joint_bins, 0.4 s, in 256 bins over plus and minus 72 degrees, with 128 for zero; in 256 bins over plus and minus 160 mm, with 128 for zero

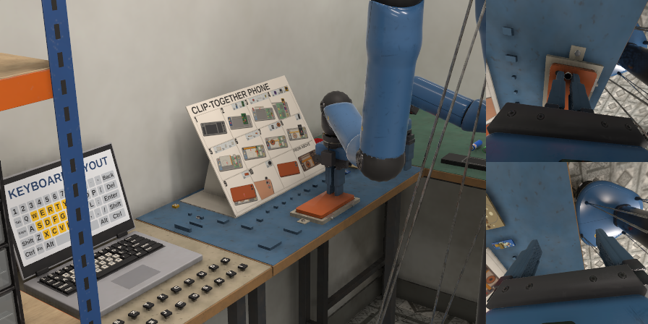R joints 0 -22 128 0 -106 -88, 293 -214 66, 0 0 -100, -100 3 0, 94. L joints -42 2 101 0 -102 132, 352 -28 32, 0 0 -100, -100 0 0, 13. Torso joints 771. Base. Camera -528 1428 706, 60 -73 -33, -78 -62 -3

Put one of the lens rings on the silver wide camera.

128 128 128 128 128 128 255 128 128 129 128 127 128 72 128 128 128 128
